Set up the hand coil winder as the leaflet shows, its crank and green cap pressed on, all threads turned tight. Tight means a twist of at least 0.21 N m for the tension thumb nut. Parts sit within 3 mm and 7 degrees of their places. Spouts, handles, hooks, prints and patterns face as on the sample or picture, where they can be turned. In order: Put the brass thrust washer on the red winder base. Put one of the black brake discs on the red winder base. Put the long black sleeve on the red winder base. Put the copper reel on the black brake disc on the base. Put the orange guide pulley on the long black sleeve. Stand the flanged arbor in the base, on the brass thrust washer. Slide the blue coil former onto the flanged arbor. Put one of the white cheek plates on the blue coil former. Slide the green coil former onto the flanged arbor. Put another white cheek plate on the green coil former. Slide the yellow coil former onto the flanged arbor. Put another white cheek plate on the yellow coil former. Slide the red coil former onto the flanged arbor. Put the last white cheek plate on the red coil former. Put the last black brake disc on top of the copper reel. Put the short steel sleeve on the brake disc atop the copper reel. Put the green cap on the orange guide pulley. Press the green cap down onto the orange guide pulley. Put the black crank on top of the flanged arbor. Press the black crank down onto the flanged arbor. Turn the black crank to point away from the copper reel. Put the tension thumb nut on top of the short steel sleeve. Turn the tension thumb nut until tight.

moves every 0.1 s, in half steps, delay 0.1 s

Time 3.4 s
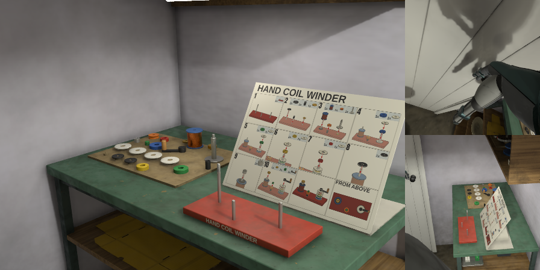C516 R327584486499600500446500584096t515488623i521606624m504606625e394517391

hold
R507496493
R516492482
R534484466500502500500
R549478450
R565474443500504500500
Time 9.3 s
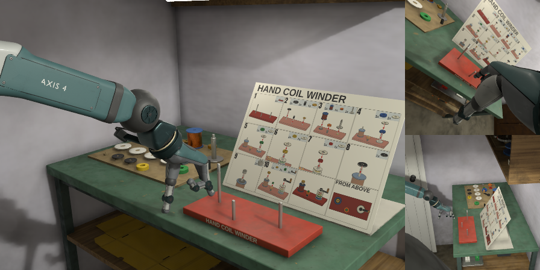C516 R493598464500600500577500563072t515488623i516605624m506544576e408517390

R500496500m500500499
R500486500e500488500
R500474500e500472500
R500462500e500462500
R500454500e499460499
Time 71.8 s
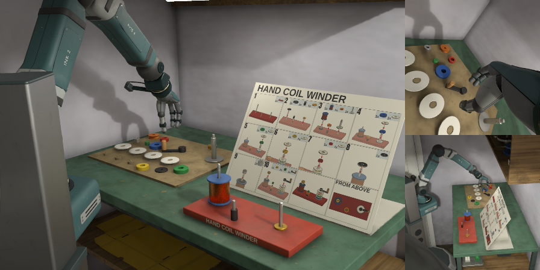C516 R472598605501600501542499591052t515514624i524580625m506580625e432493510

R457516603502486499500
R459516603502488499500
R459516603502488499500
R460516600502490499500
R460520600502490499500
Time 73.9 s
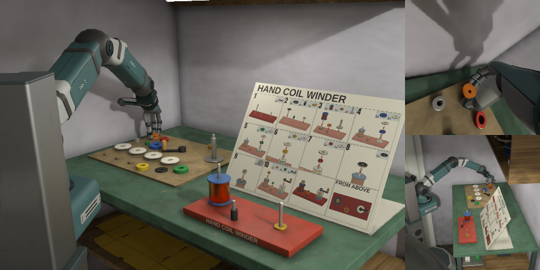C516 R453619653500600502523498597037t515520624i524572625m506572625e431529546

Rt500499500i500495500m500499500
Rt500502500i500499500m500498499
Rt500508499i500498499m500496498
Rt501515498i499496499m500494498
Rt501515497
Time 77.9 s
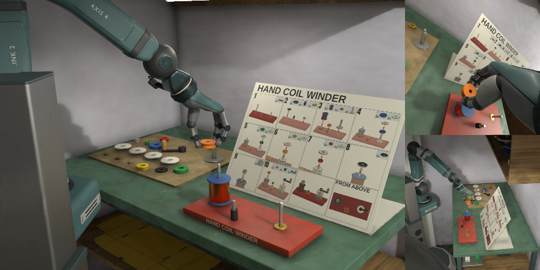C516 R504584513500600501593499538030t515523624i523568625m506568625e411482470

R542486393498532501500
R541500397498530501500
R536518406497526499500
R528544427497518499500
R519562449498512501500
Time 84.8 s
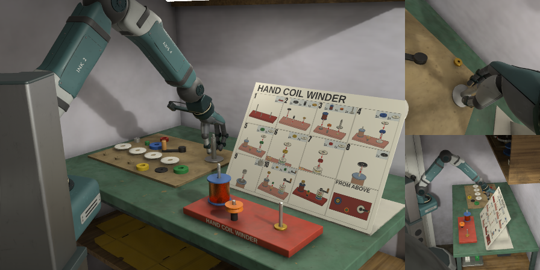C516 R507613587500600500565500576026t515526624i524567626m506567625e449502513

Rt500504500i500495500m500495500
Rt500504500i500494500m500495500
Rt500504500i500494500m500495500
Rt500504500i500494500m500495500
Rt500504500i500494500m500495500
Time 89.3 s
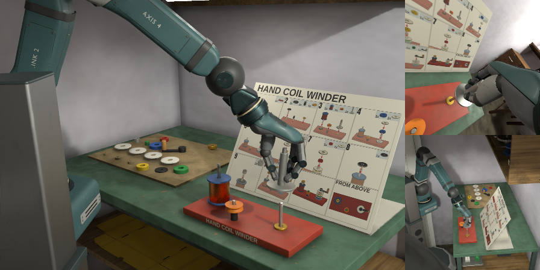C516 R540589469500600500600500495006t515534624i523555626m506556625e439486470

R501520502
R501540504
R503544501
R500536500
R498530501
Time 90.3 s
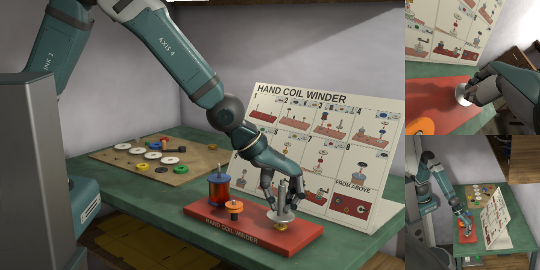C516 R540608469500600500600500495006t515534624i523555626m506556625e450490470

R500520500t500504499i500498499m500498499
Rt500499500i500501500m500501500
Rt500497500i500504500m500503500
Rt500496500i500505500m500505500
R500500500t500492500i501513500m500510500
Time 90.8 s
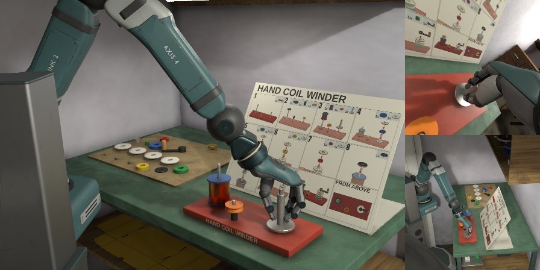C516 R540612469500600500600500495012t515531624i524557625m506559625e454492470

Rt500495500i500510500
Rt500498500m500505500
Ri499501500
hold
hold
R500482500
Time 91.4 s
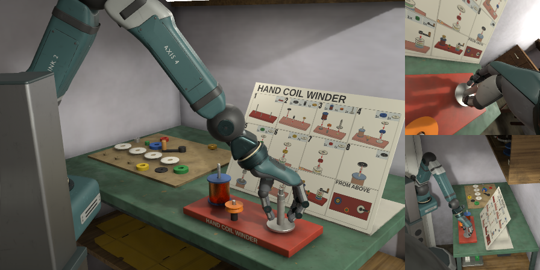C516 R540612469500600500600500495026t515526624i524567625m506567625e454492470

R500462500
R500436500
R500416500
R499404503500500500500
R498406507500498500500t500493500i500507500m500507500
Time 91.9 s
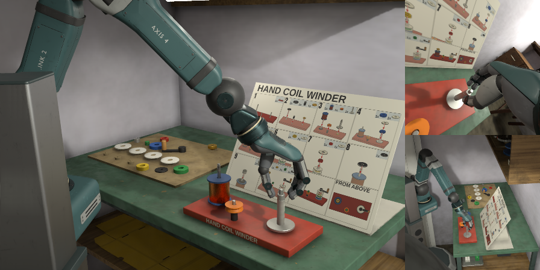C516 R540596469500600500600500495026t515526624i523567625m506567625e445488470

R496428518500496500500t500482500i500519500m500519500
R493456530500494500500
R489484550500488500500m500511500
R483502569500484500500
R474512587500480500500
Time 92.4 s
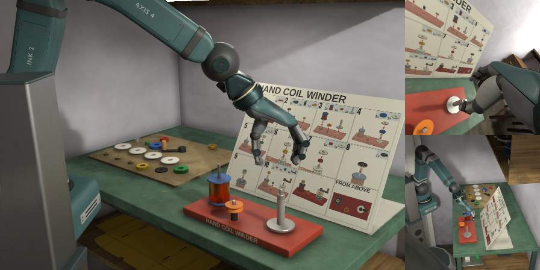C516 R538583478500600500600500503061t515509624i523585625m506585625e434484472

R468514598501478502500
R463514603501476502500
R459516605500476500500
R457516603502476499500
R454514602502476499500
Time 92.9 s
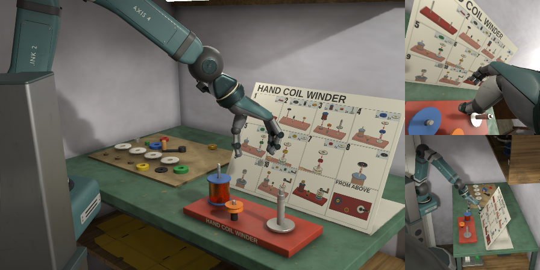C516 R529586504500600499597500525062t515508624i523586625m506585625e431484475

R452514603500474500500
R450516603501474502500
R448516602501474502500
R447514600502474499500
R447514600502474499500
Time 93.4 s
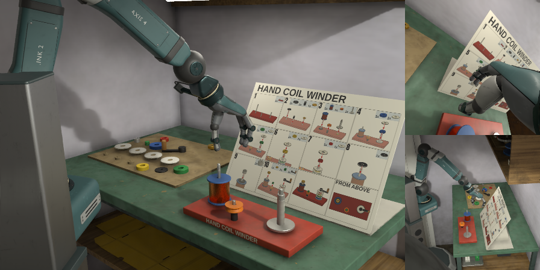C516 R516590530500600499588500548062t515508624i523586625m506585625e430484480

R445516599501474502500
R445516599501474502500
R443514600502476499500
R440514598502476499500
R440516598501476502500
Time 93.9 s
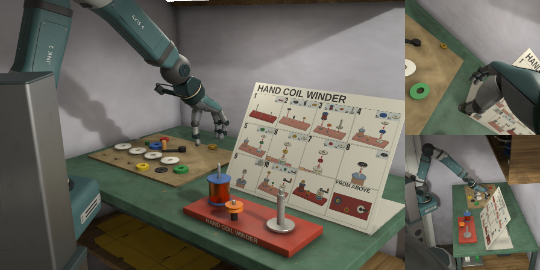C516 R502594555500600500574500567062t515508624i523586625m506585625e432485487

R440516598501476502500
R440516596502478499500
R439514595502478499500
R439514595500478500500
R441514594500480500500
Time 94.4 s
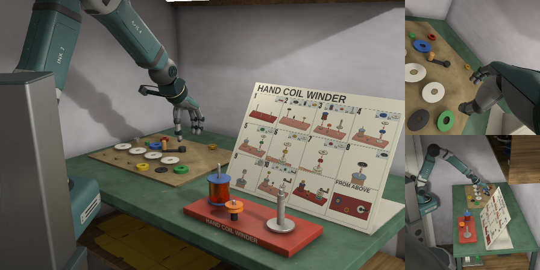C516 R487598580500600499557500582062t515508624i523586625m506585625e434489498

R439516595503480501500
R438514593503482501500
R438514593502482499500
R438516593502482499500
R440516590500484500500
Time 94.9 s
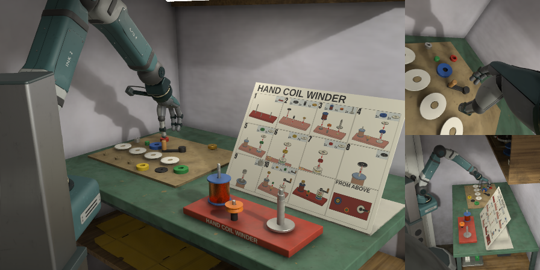C516 R471602605500600500541500591062t515508624i523586625m506585625e433495512

R443524582500486500500
R450532570502488499500
R467534545502492499500
R484532522
R494518508
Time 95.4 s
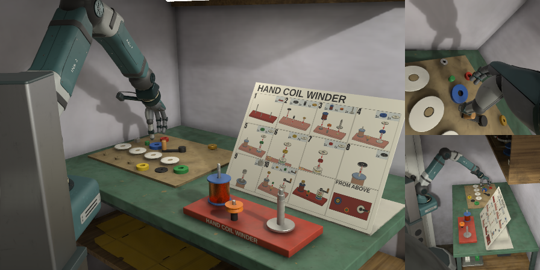C516 R459610623500600499531501595062t515508624i523586625m506586625e432504526

R496506501
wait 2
R500500500500500500500
hold
R500502500
R500516500
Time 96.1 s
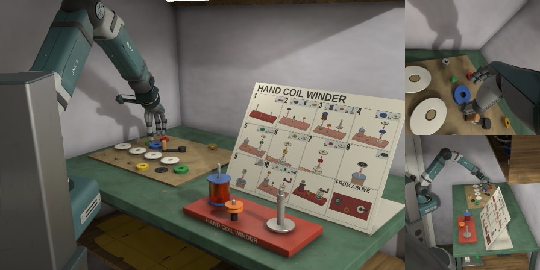C516 R459611623500600500531500595062t515508624i523586625m506586625e432506528

R500532500t501507500i500495500m500495500
R500536500
R500530500i500495500m500495500
R502516499t500505500i500495500m500495500
Ri500495500m500495500
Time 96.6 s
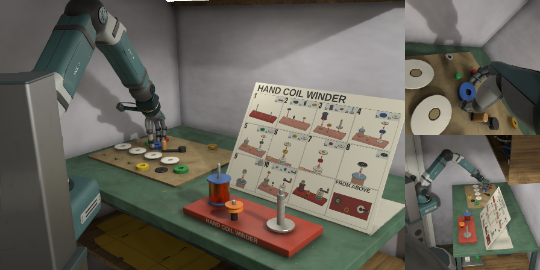C516 R459618623500600500531500595052t515514624i523581625m506581625e433509531

R500500500i500495500m500495500
Rt500502500i500499500m500499500
Rt500508499i500498499m500497499
Rt501515498i500495499m500495498
Rt501516498i499493499m500493498
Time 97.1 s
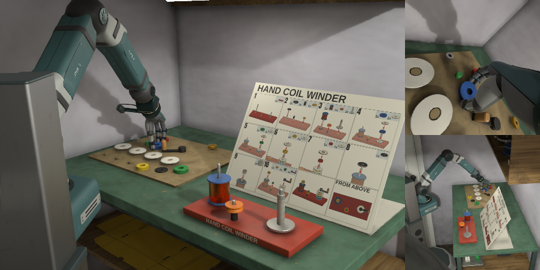C516 R459619623500600500531500595046t515516624i524578625m506578625e433509531

Rt501516497i499492499m500492498
hold
hold
R500482500
R500464500
R499446498
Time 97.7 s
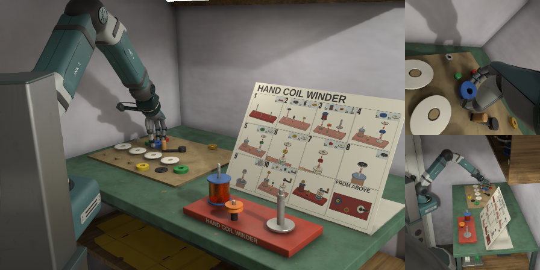C516 R459616623500600500531500595045t515518624i524578625m506577625e433508530

R503434497
R512438479500504500500
R523450456500506500500
R536462431500510500500
R546472413500514500500
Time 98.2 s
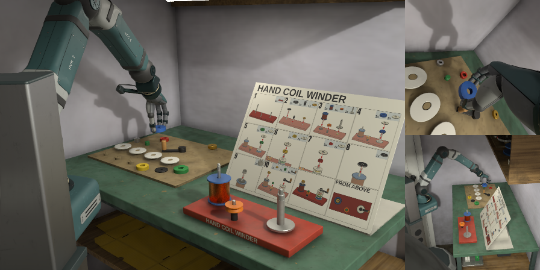C516 R462601617500600500534500594045t515518624i524578625m506578625e431500521

R550478405500516500500
R552484404498518501500
R554486404498518501500
R556486403498518501500
R555486401498520501500
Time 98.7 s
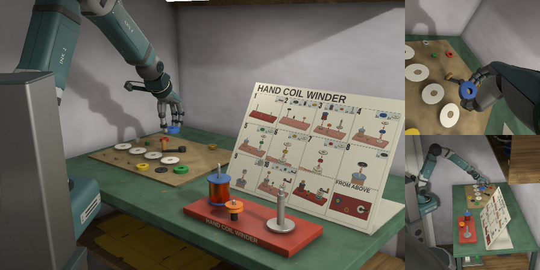C516 R476596591500600501549499587045t515518624i524578625m506577625e431490504

R555486401500522500500
R555486401500522500500
R557486400498522501500
R557484400498524501500
R557484400498524501500
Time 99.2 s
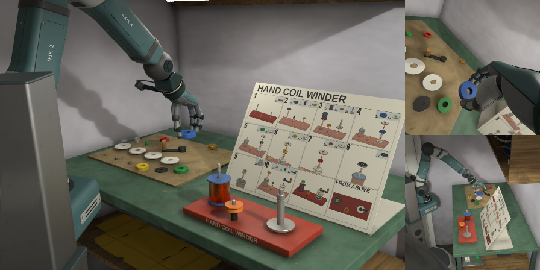C516 R489592565500600500566500575045t515518624i524578625m506577625e428485489

R556486399497526499500
R558486398499526498500
R558486398499528498500
R556486397498528501500
R556484397498528501500
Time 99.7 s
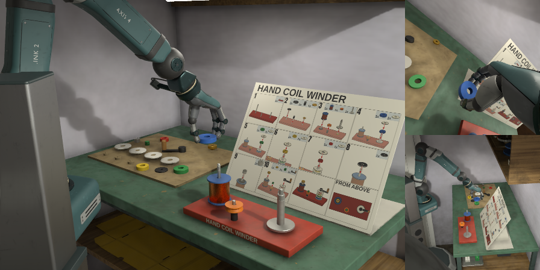C516 R503588538500600501583500556045t515518624i524578625m506577625e424483479

R558484396498528501500
R558486396498528501500
R556486397499528498500
R556484397499528498500
R557484394499528498500
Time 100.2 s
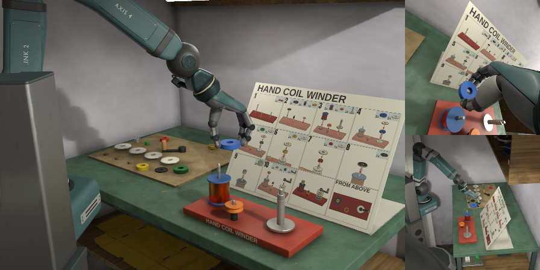C516 R517584512500600500595500533045t515518624i524578625m506577625e422482475

R557486394498528501500
R555486395498526501500
R555486395499526498500
R553488395499526498500
R551496400498522501500
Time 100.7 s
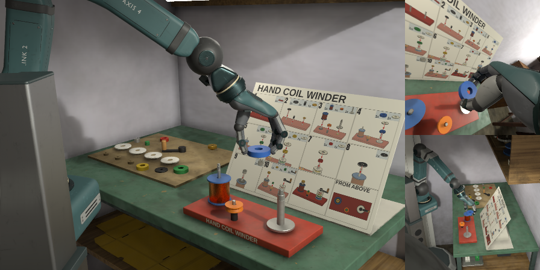C516 R532580485500600501600500508045t515518624i524578625m506577625e427483473

R546506411498518501500
R531518437499512498500
R516524465499506498500
R505516484
R502506493
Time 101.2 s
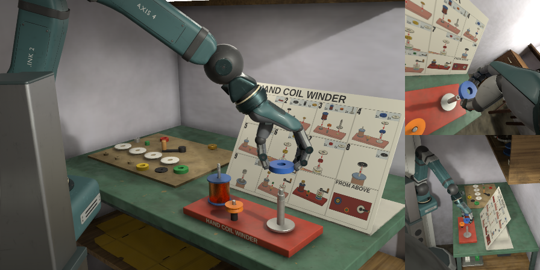C516 R540583470500600500600500495045t515518624i524578625m506577625e435485471

hold
hold
hold
R500522500
R500544500
R500552500
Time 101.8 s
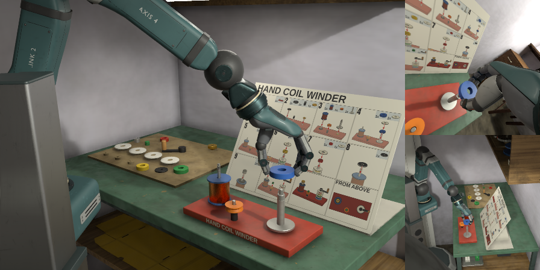C516 R540587469500600500600500495045t515518624i524578625m506577625e437485470

R497550499
R497538499
R500526500
R500532500
R500544500
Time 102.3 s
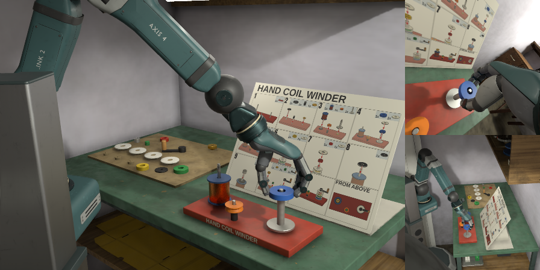C516 R540598469500600500600500495045t515518624i524578625m506577625e444487470

R500554500
R500556500
R500550500
R500538500t501511499i499494500m500494499
R500520500t500504500i500498500m500498500
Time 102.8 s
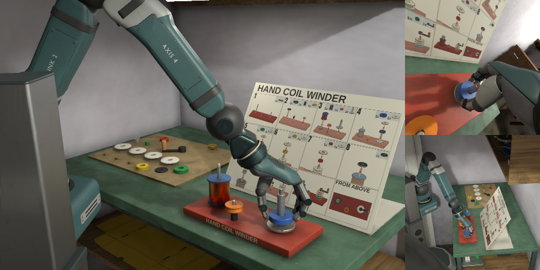C516 R540612469500600500600500495045t515518624i524578625m506577625e453492470

R500506500t500499500i500501500m500501500
Rt500497500i500503500m500503500
Rt500495500i500505500m500505500
Rt500492500i500508500m500507500
Rt500494500i500504500m500505500
Rt500497500m500502500
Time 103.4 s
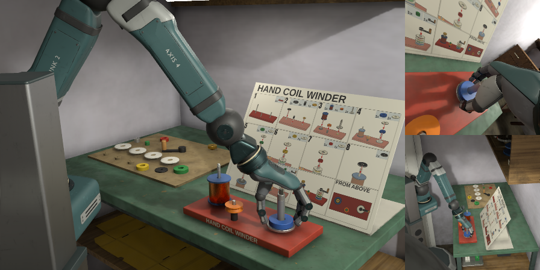C516 R540614469500600500600500495056t515512624i524583625m506583625e455493470

hold
hold
R500482500
R500460500
R499434498
R500414500
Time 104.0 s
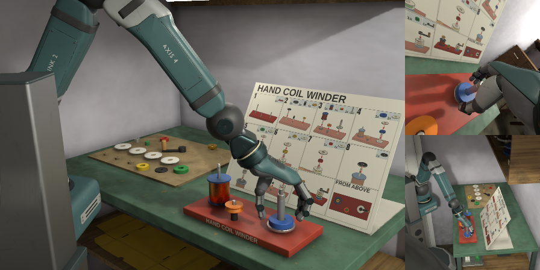C516 R540609469500600500600500495061t515509624i524585625m506585625e452491470

R499408503
R499418509t500496500i500504500m500504500
R501444527500494500500
R501472548500488500500
R495494573500484500500
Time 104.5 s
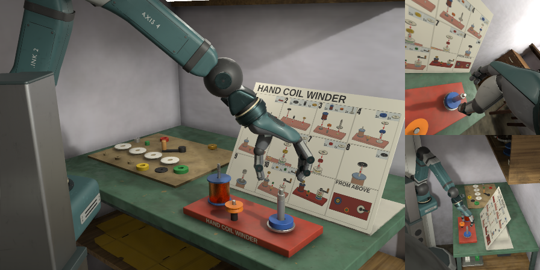C516 R540588472500600500600500497066t515506624i524588625m507588625e438485471

R488504595500480500500
R478508604500476500500
R471510607500476500500
R462510606502476499500
R455510604502476499500
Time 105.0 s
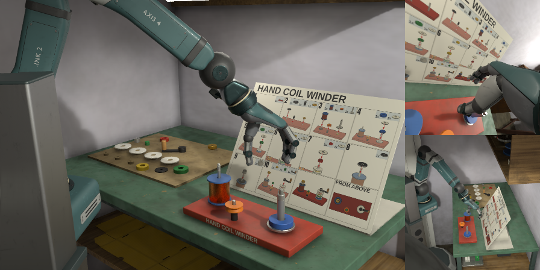C516 R536589496500600500599500517068t515505624i524588625m507589625e437485475

R450510601500474500500
R448510602500474500500
R443510600502476499500
R438510599502474499500
R433510596502474499500
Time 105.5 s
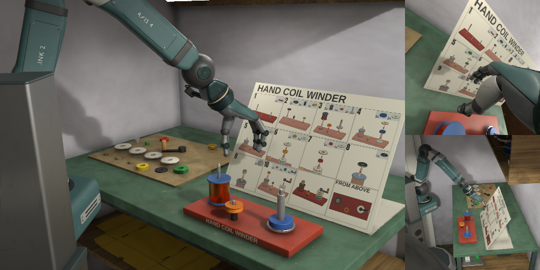C516 R523591522501600500592499540069t515505624i524589625m507589625e433484480

R433510595503474501500
R432510593501474502500
R430512591501474502500
R427512590502474499500
R425510591502474499500
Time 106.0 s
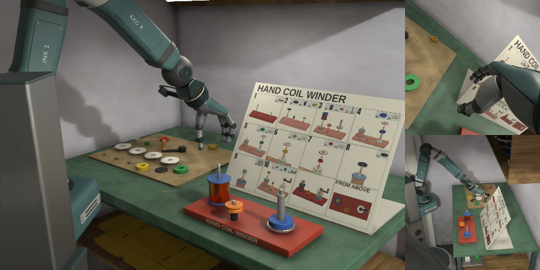C516 R503594548501600500577499563069t515505624i524589625m507589625e430485485

R424510589501474502500
R424510587501474502500
R421510586502474499500
R419510586502474499500
R421510584503476501500
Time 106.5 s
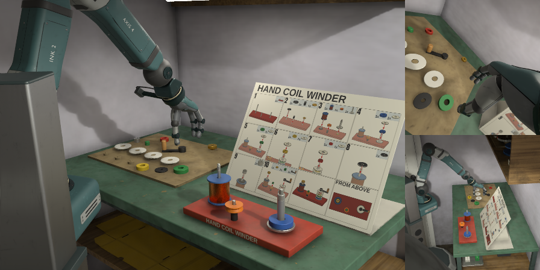C516 R486597569501600500561499579069t515505624i524589625m507589625e430486492

R420512582501476502500
R419514580500476500500
R421520578502478499500
R434536562503484501500
R452552546503488501500
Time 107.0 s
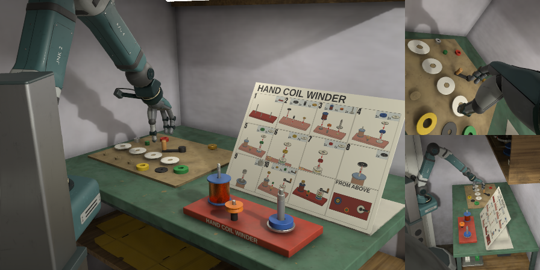C516 R465600590501600501542499591069t515505624i524589625m507589625e428489502

R471552527
R487540511
R494520502500498500500
R498506501
hold
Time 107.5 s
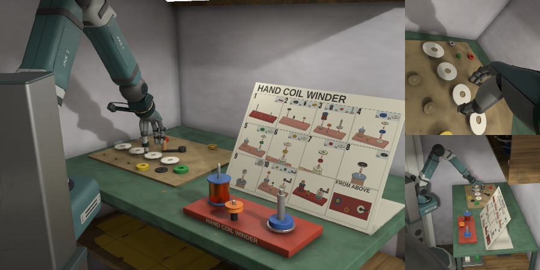C516 R459611596501600501536498593069t515505624i524589625m507589625e430494512

hold
hold
R500516500
R500532500t500506500i500495500m500495500
R501534502
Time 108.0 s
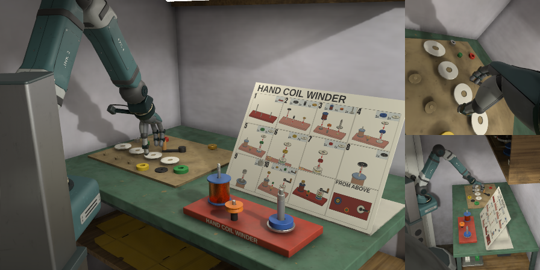C516 R459614596501600501536499593068t515505624i524588625m507589625e430494513

R500528500t500506500i500495500m500495500
R500516500t500505500i500495500m500495500
Rt500504500i500495500m500495500
Rt500504500i500495500m500495500
Rt500501500i500499500m500499500
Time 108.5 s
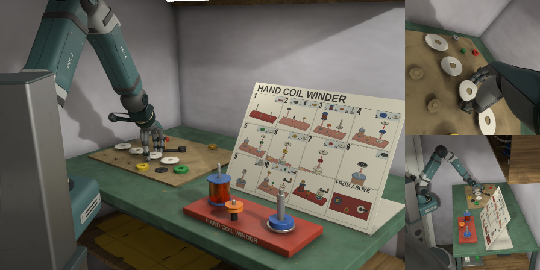C516 R459619596501600501536498593054t515512624i524581625m506581625e432497517

Rt500508500i500497500m500498500
Rt501515499i499495500m500495499
Rt501519498i499492499m500492498
Rt501517498
Rt501518497i499490499m500490498
hold
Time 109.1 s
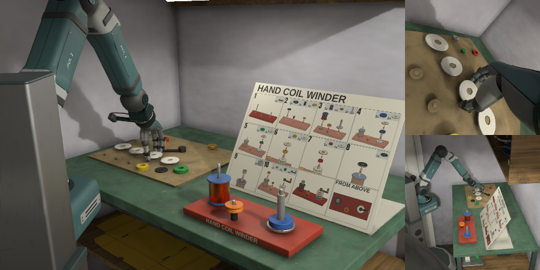C516 R459619596501600501536498593051t515514625i524580625m506580625e432497517

R500498500
R500484500
R501468497
R511456488500504500500
R524450477500508500500
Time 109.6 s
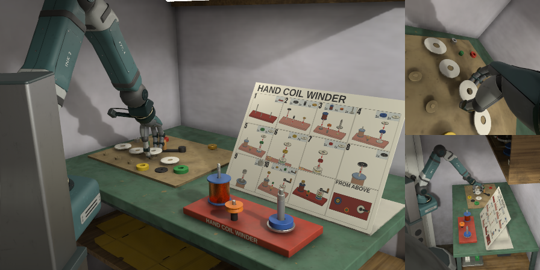C516 R459614596501600501537498593051t515514624i524579625m507580625e431495515

R545458457500514500500
R563468436500518500500
R572476427500522500500
R576482424500522500500
R577484423498524501500
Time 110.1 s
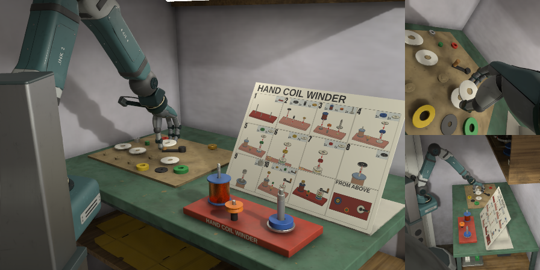C516 R473604581501600502551498586051t515514624i524579625m507580625e431489502

R577484421498524501500
R576484419499524498500
R576484419499524498500
R576484417498526501500
R575484416498526501500
